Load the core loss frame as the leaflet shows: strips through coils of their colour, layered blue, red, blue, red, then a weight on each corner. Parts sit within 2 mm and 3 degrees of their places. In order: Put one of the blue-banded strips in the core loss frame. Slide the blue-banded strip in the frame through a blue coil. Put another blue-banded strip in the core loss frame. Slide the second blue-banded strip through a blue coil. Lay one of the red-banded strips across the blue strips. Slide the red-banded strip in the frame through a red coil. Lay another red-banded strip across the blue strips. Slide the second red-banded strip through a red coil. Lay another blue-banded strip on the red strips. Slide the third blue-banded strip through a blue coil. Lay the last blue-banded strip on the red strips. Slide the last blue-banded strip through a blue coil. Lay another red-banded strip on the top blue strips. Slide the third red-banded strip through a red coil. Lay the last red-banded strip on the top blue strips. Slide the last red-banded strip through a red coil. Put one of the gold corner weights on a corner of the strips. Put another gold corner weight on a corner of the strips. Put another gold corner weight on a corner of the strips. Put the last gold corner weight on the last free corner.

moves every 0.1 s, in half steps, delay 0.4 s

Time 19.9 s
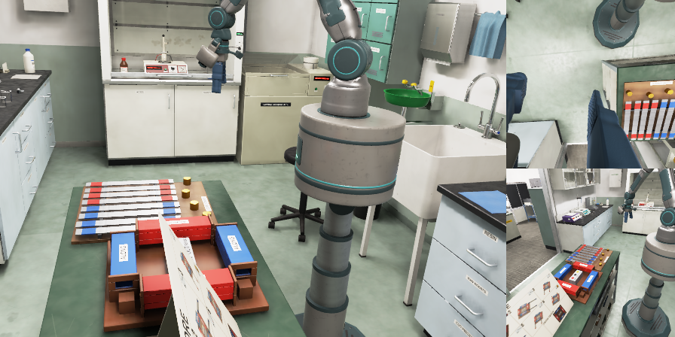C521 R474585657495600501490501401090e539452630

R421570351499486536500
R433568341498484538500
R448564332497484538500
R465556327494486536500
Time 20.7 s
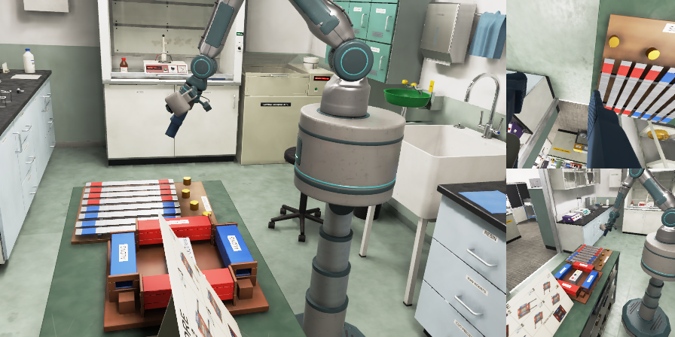C521 R439615606454589500508504400090e511471607

R521520406491488520500
R521514429492490516500
R517508453495494511500
R511502476496496507500
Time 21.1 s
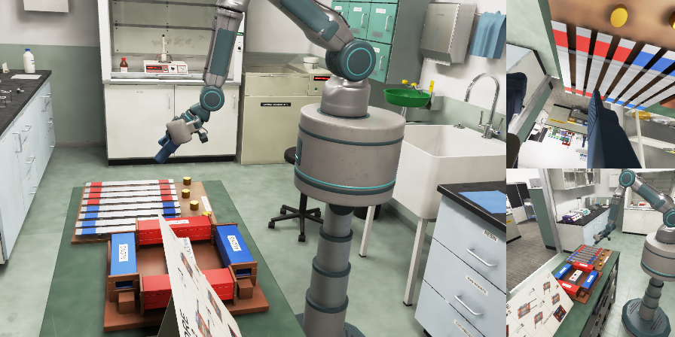C521 R437624574436577490518502402090e504483587

R506498491
hold
hold
hold
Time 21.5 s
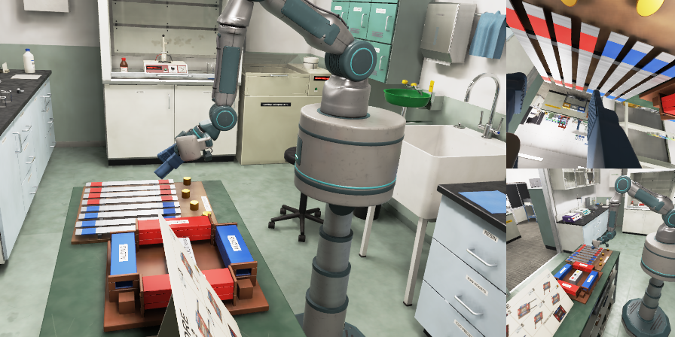C521 R441628557429568483524501403090e504491576

hold
hold
R503494503
hold
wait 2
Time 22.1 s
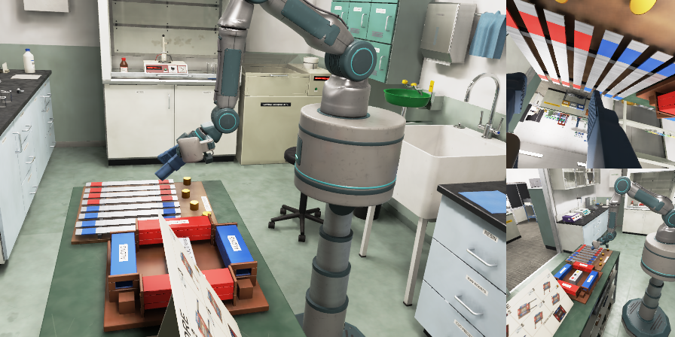C521 R441628556428567481525500403090e503491575

R491512504502500500460
R478528507504500501460
R464548509506500502460
R457556512508502502460
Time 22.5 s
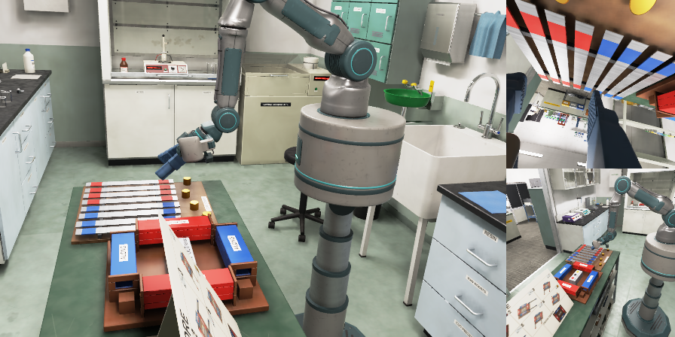C521 R441628556428567481525500403090e504491575

R460554511508502503473
R468542508506500502500
R479526505
R490514506502500501500
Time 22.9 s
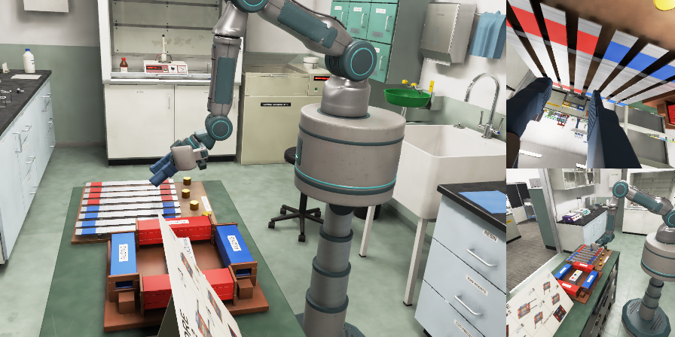C521 R435636557428567484525503403051e500497575

R497504505
hold
R502496501
hold
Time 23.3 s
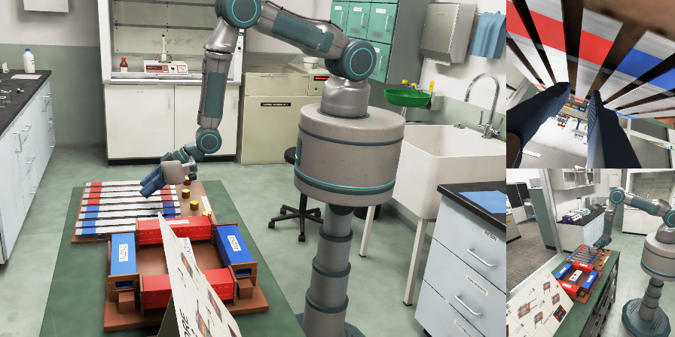C521 R429645559427567486525507403034e495508575

R502498501
R502502501
R502506501
R503508499
R503508499
R502506501
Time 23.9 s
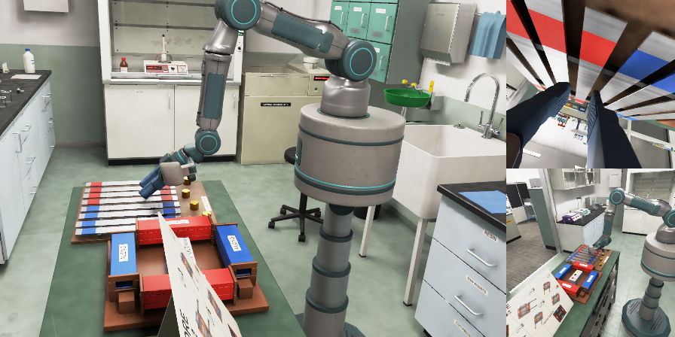C521 R428645559427567487525507403034e495509575

R501506503
hold
R502500501
hold
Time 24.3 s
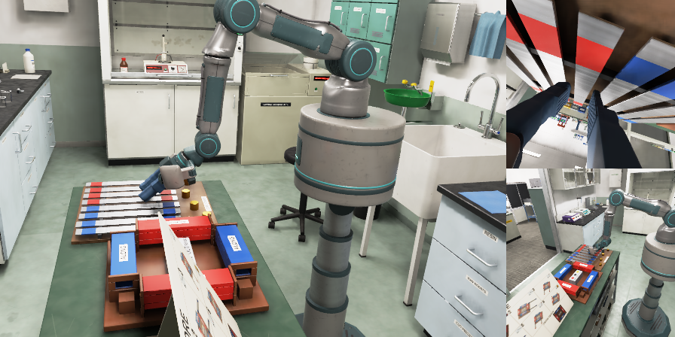C521 R428647559427567487525507403034e494511574

hold
R503496507
R500496512
R498496515
R500498512
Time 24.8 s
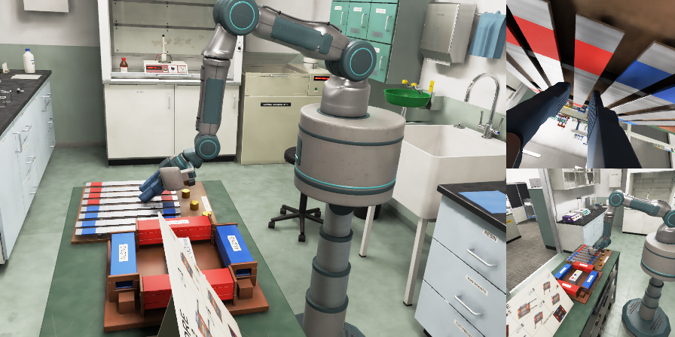C521 R428649559427567487525507403034e494512574

R503498502
R504498493500502500500
R504496489
R505496487
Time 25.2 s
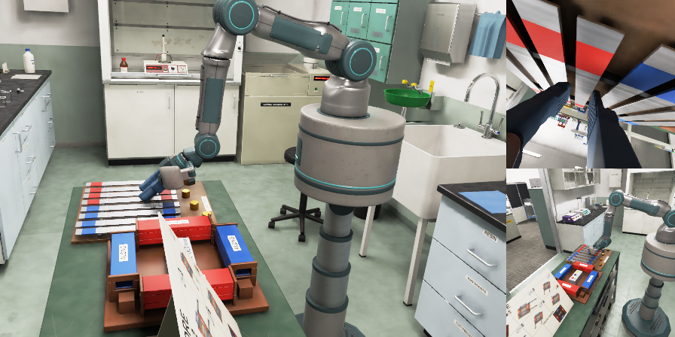C521 R428649560427567487524507403034e493512576

R506496490
R505496491
R505488496
R505482496498500499500
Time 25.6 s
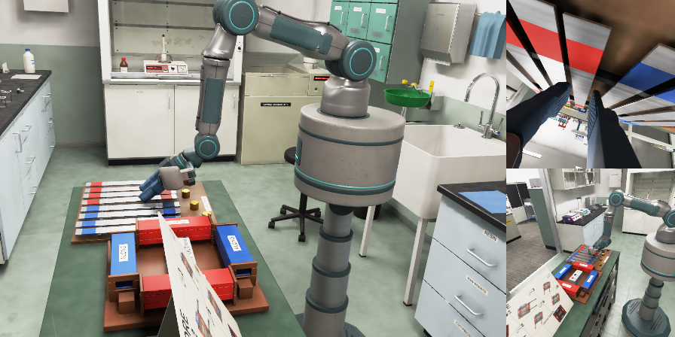C521 R428649559427567487524507403034e494512574

R506482485496500500500
R509488471494500499500
R511494461492502498500
R510496463492502499500
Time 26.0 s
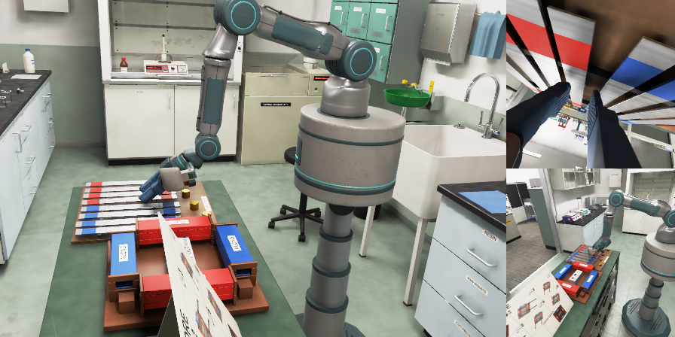C521 R429648557427567487524507403034e495512573

R510496474
R507496485496500499500
R504496493
hold
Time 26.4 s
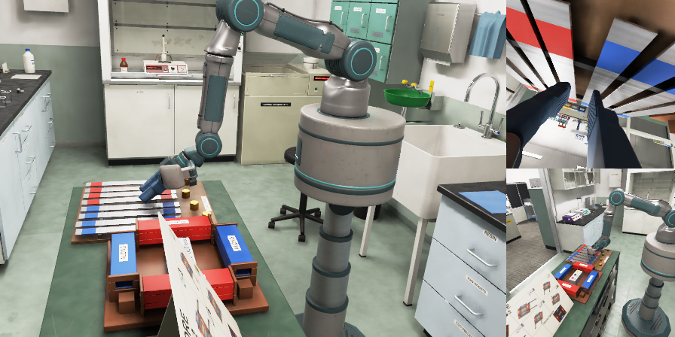C521 R430646553427567485523504403034e497510570

hold
hold
R501500502
R501504502
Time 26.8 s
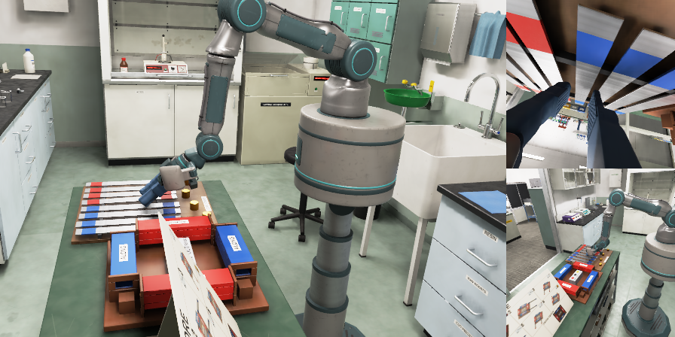C521 R431646547428567483523500403034e498510568

R503508503
R504508501
R502508499
R503504497
R505500495
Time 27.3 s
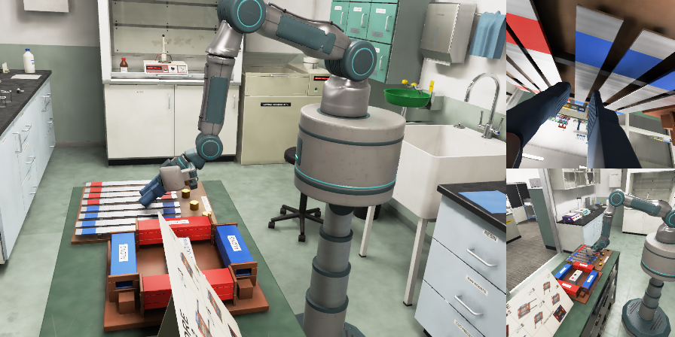C521 R431647547428567483523500403034e498510567

R505498495
R501498502
R500498510
R499502512
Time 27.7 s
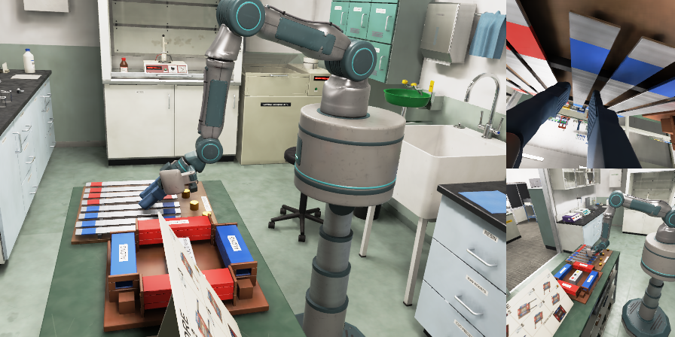C521 R431649547428567483523500403034e497512567

R500504508
R501506504
R501508502
R501508502
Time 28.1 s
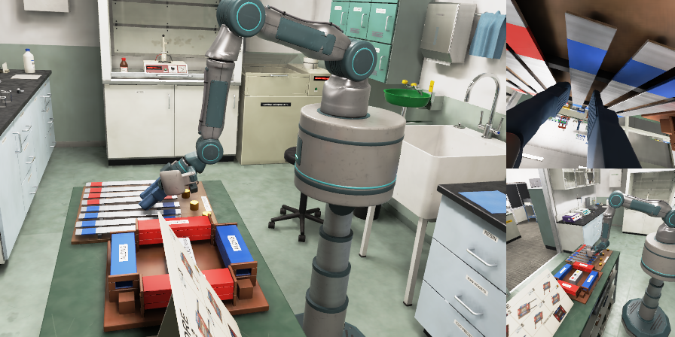C521 R431649546428567483523500403034e497513567

hold
hold
hold
R502500500500500500466
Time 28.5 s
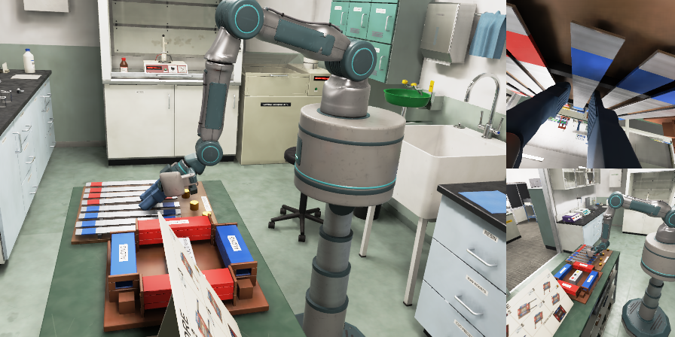C521 R431651548428567483523500403034e497514567

hold
hold
hold
R503494503
R503484503
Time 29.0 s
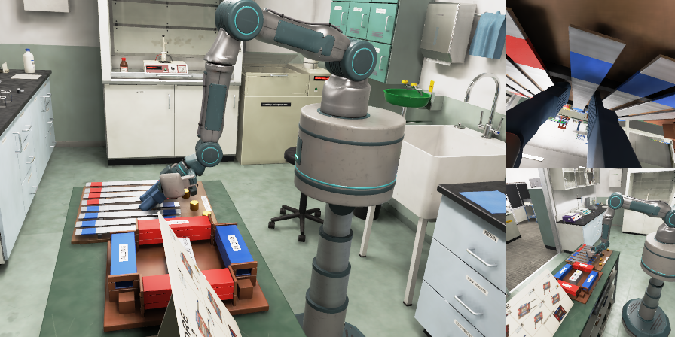C521 R431651548428567483523500403034e496515567

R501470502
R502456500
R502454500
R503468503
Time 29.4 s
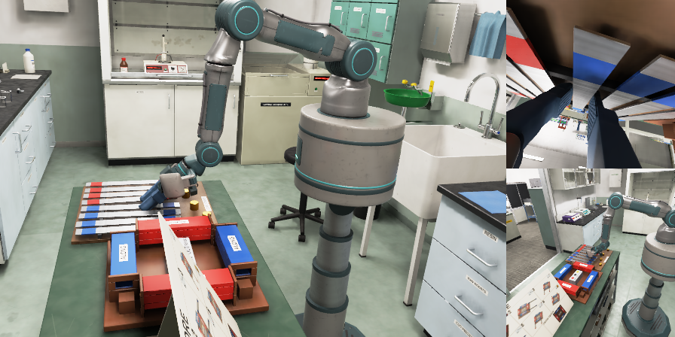C521 R431651548428567483523500403029e496515567

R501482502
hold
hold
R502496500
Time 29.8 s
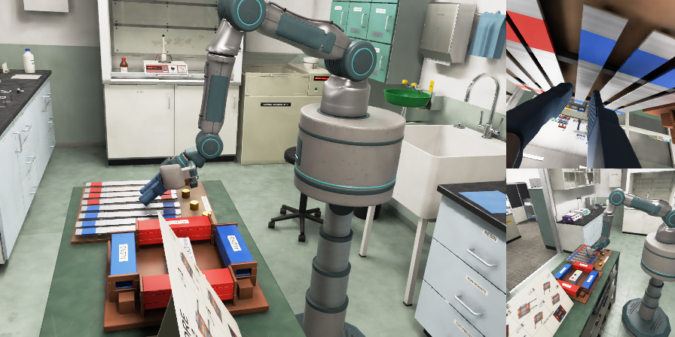C521 R431644548428567483523500403030e498508568

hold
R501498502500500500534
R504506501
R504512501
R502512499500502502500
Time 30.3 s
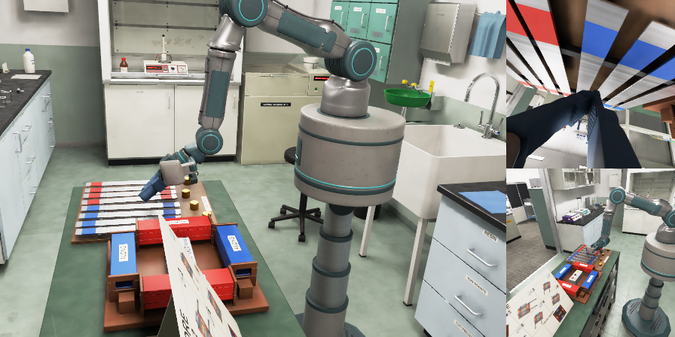C521 R431642548428567483523500403000e499506568

R502508499
hold
hold
hold
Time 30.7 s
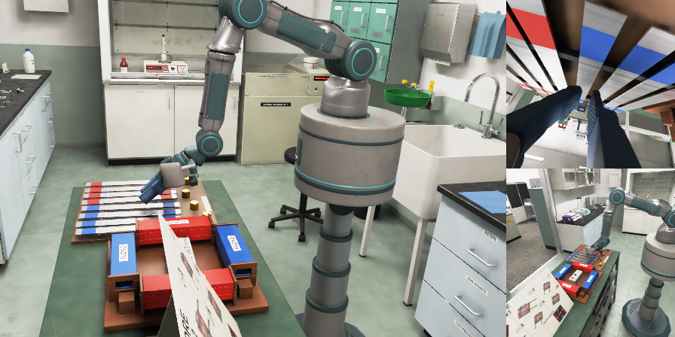C521 R431644548428567483522500403029e498508568

R501500502
R501504502
R501508502
R501508502500502500500
R503508505
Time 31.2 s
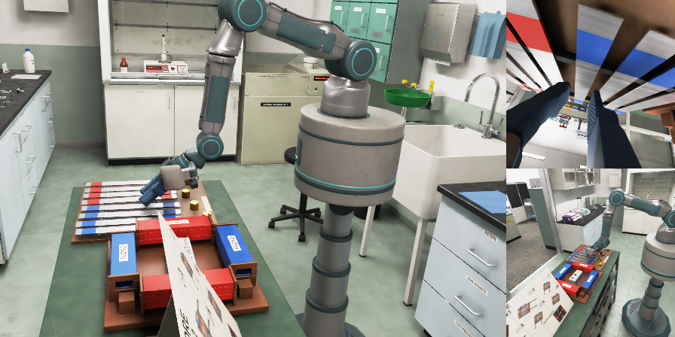C521 R431645547427567484522500402034e498509567

R503508505
R501508504
R502508502
R502508502
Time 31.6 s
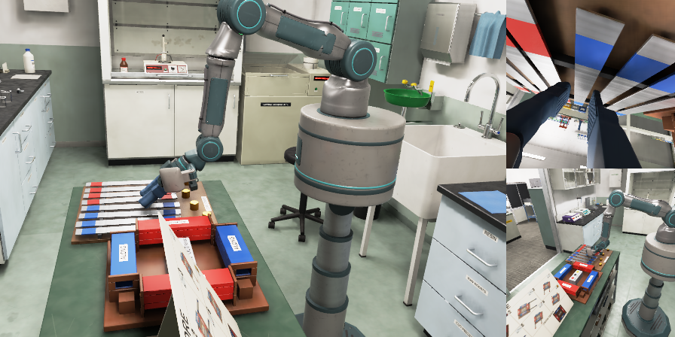C521 R431647547427567484522500402034e498511567

R502508502
R502506502
hold
hold
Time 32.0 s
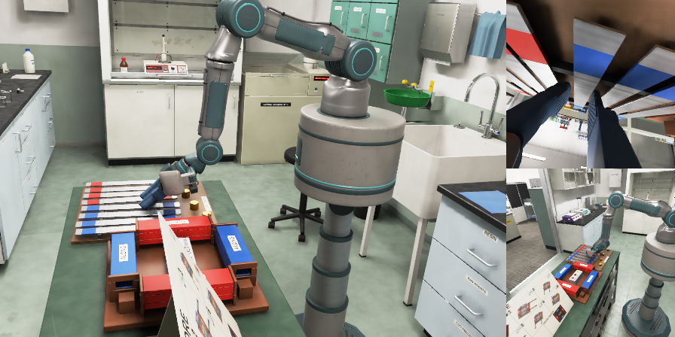C521 R431650548427567485521500402034e497513567

R504498501500500500466
hold
hold
hold
hold
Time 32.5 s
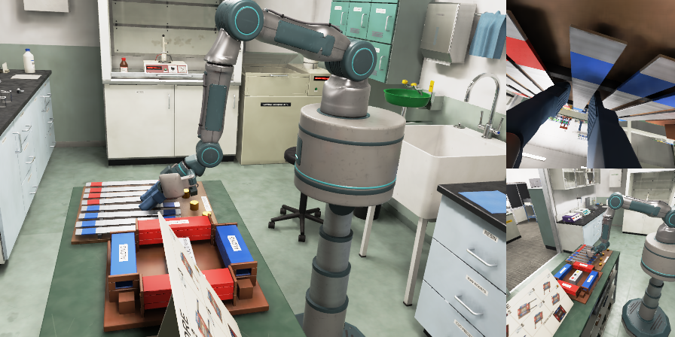C521 R431651548427567485521500402034e497515567

R503488503
R503478503
R500462502
R500454500
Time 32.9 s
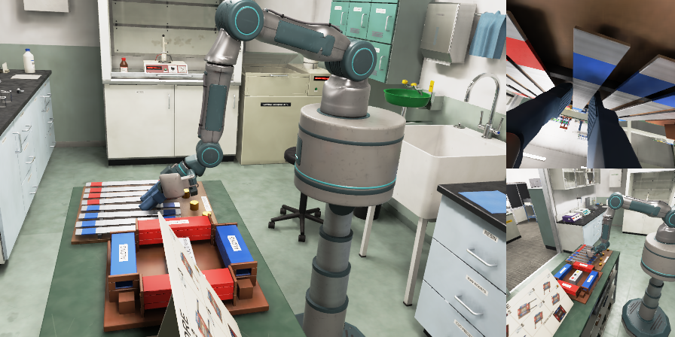C521 R431651548427567485521500402029e497515567

R502458500
R502470500
R502484502
hold
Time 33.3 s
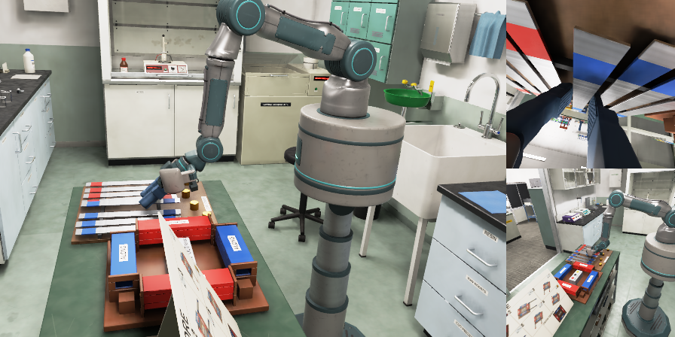C521 R431647548428567485521500402029e497512567

hold
hold
R510492502500492502500
R520490502500482502500
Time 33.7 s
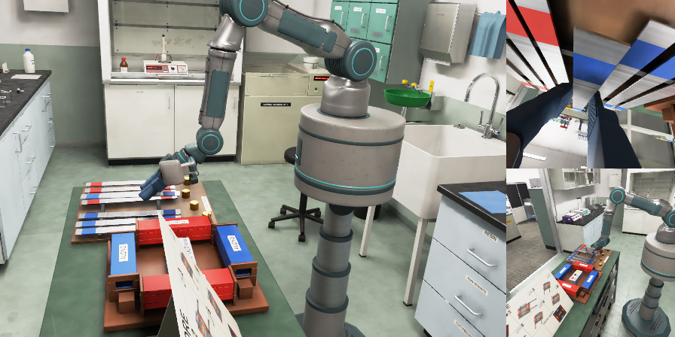C521 R431642548428567485521500402029e499506568

R530486503500474500500
R536484505500468500500
R540482506500464500500
R541482505498462499500
R543482505498462499500
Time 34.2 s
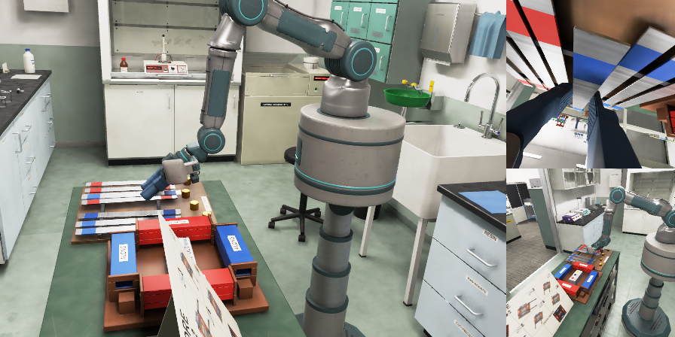C521 R433641548428567480527500404029e499505570

R544482505500462500500
R543482505499464502500
R542484506499464502500
R543484507500462500500
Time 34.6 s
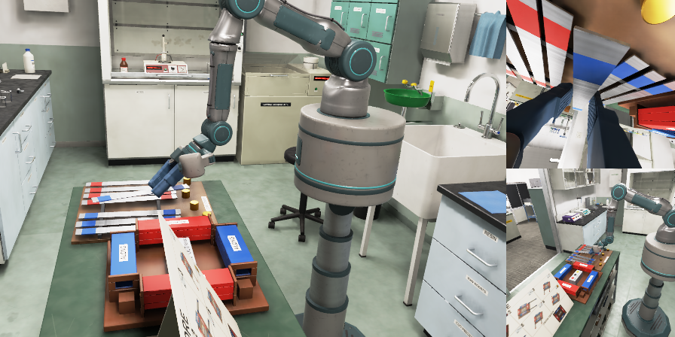C521 R441639549436567463551500414029e497501578

R542482507500462500500
R545482508499462498500
R545486508499462498500
R543488509498464501500
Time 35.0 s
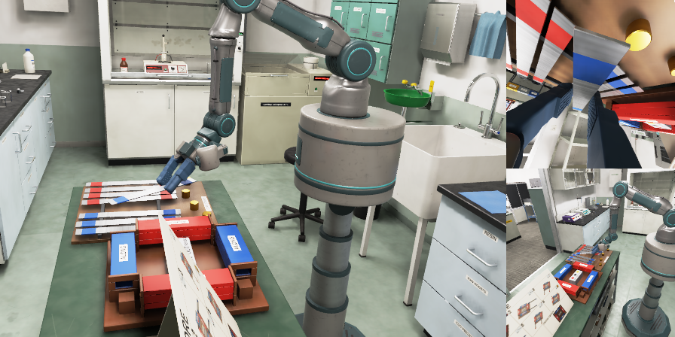C521 R449636549448567447572501430029e495498587

R543492508498464501500
R545496508500462500500
R544496509500462500500
R543496510500464500500
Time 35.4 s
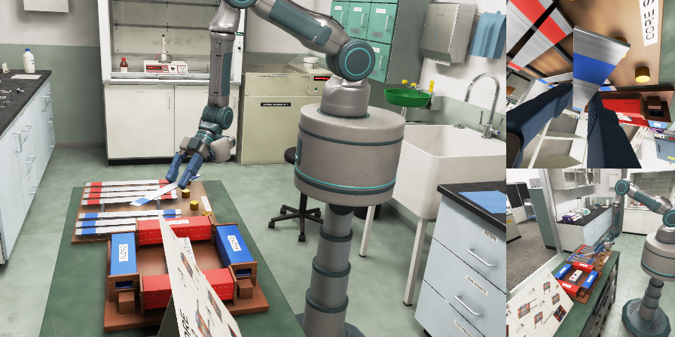C521 R457633550463567436587500450029e495495595

R545496508500464500500
R544498509500462500500
R543498510498462500500
R544502509498464500500
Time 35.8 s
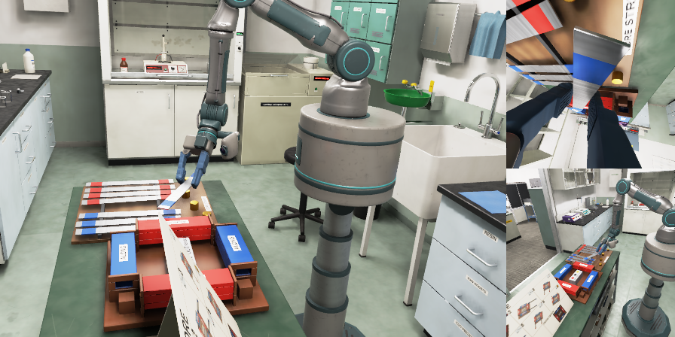C521 R468632552484567428598500479029e494495600

R542510508500466500500
R532526506500474500500
R520540500500484500500
R515536489
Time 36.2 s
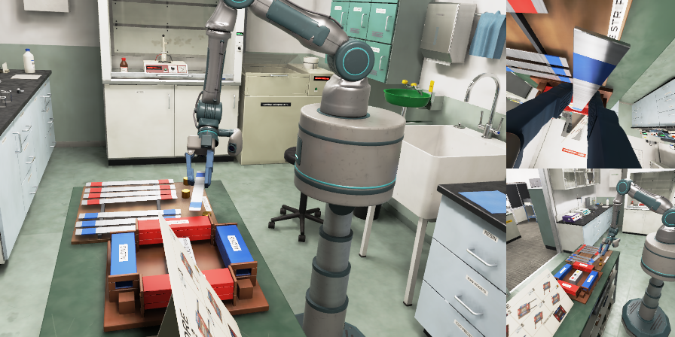C521 R477633553505567426600500507029e493496603

R511522478
R510508476
R509500482
R504496491
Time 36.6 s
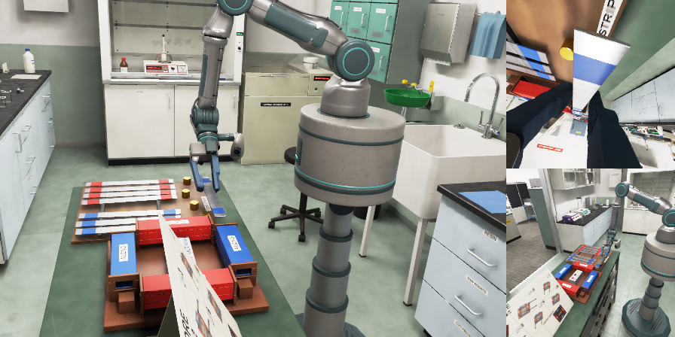C521 R483638554520567429596500526029e491502602

R502496499
hold
hold
R504500499
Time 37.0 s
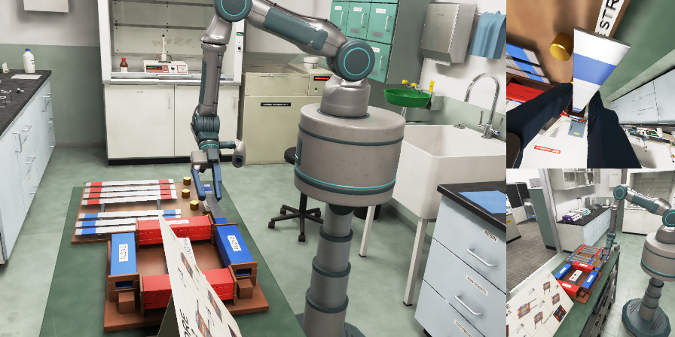C521 R485642550520567429596500527029e490505598

R507504496
R506502491
R507498489
R506496491
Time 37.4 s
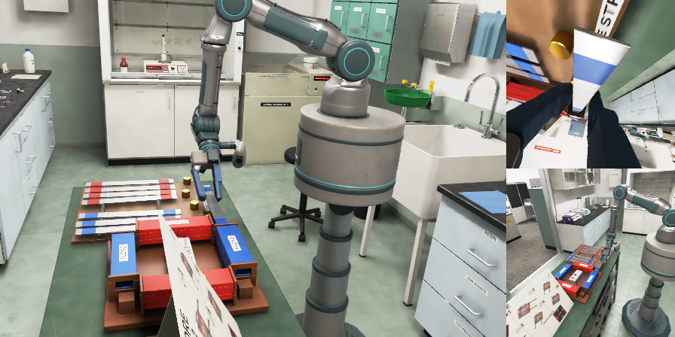C521 R485642549520567429596500527029e490505597

R506496493
R503496497
R502496499498500500500
hold
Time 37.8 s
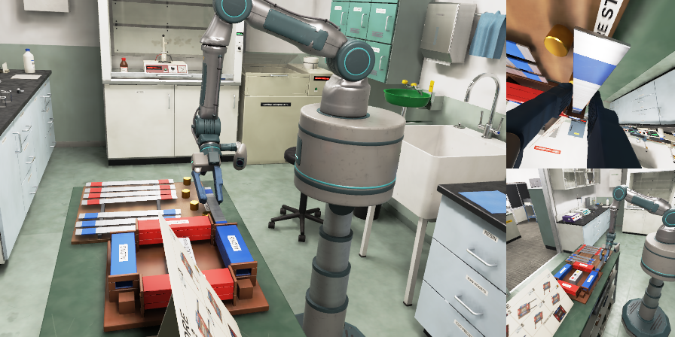C521 R486643547520567429596500527029e490506596

R501496502
hold
R502496499
R503496497
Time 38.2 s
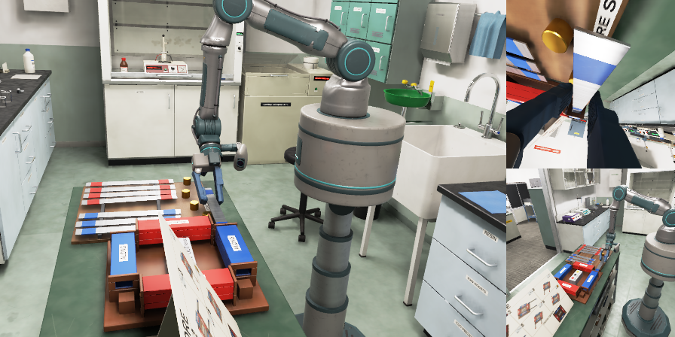C521 R486643546520567429596500527029e490506595

R503496495
R505496495
R505496495
R505496495
hold
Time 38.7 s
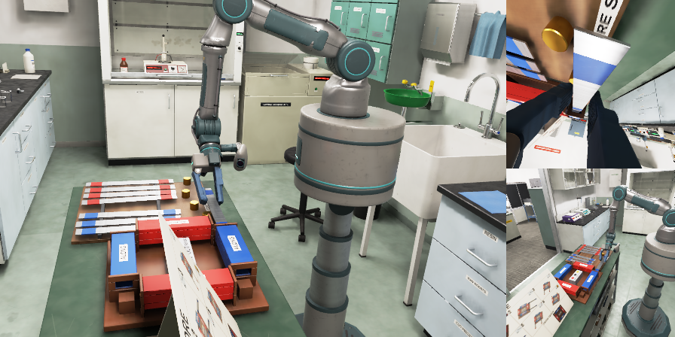C521 R486643545520567429596500527029e490506594

hold
hold
R506496483
R513496464
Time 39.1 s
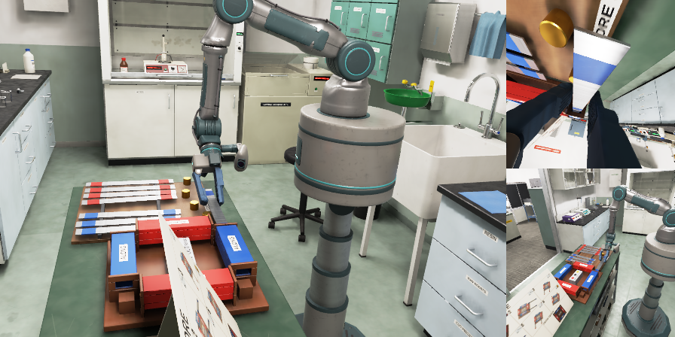C521 R487643544520567429596500527029e491506593

R517498448
R518498443
R518496441
R519496445
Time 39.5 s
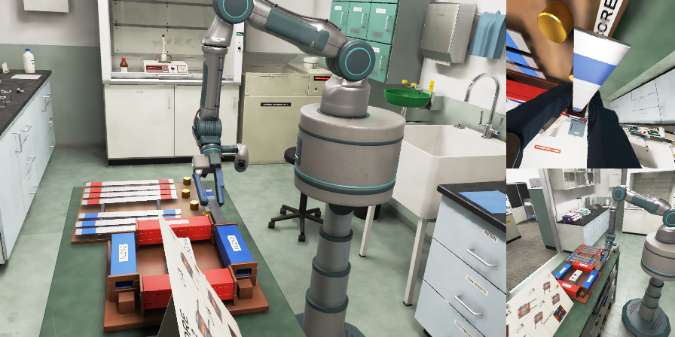C521 R487643541520567429596499527029e491506592

R516500457
R512502468
R507504479
R505504487
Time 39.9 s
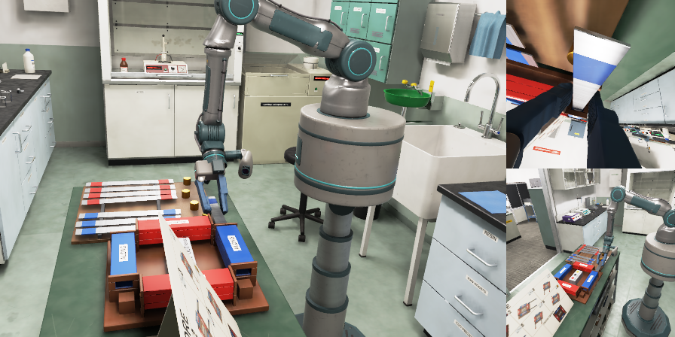C521 R491643528520567429596499527029e494506581

R503502495
hold
hold
R504498501500500500510
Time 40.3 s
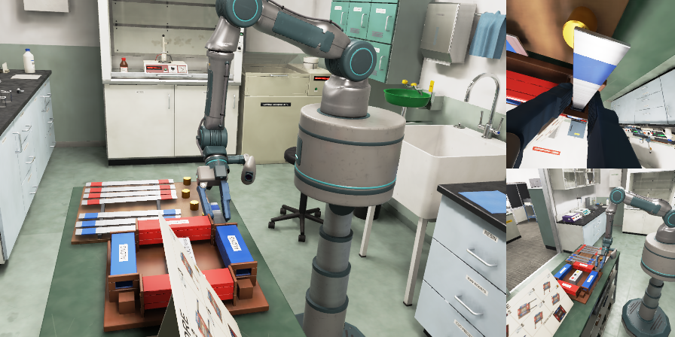C521 R493644522520567429596499527029e496507575

R504498501500500500508
hold
hold
R502492509
R501482519
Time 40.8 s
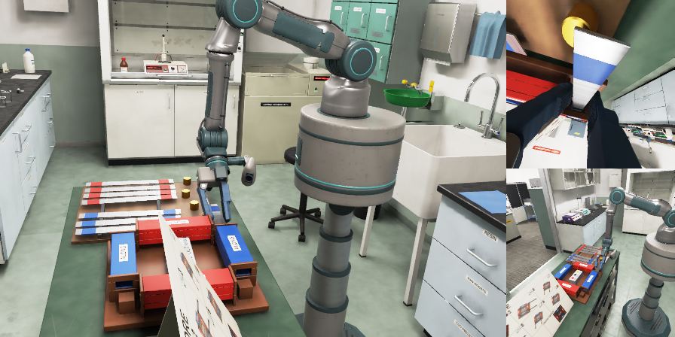C521 R493645521520567428596500527029e496508574

R496472534
R485468550496500499500
R471476563492500498500
R459488570488500497500
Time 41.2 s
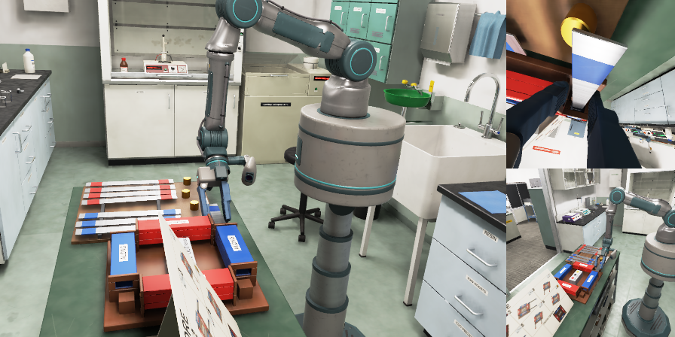C521 R493644522520567428596500527037e496508574

R459498570486500496500
R464504567488500497500
R476508552492502498500
R487510534496500499500
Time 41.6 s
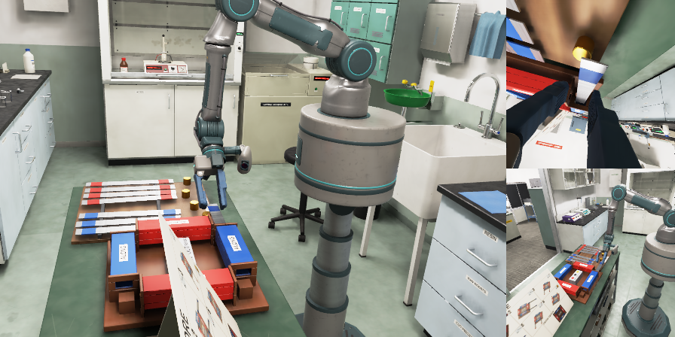C521 R488639533520564426596500526037e494504584

R498506518498500500500
hold
hold
hold
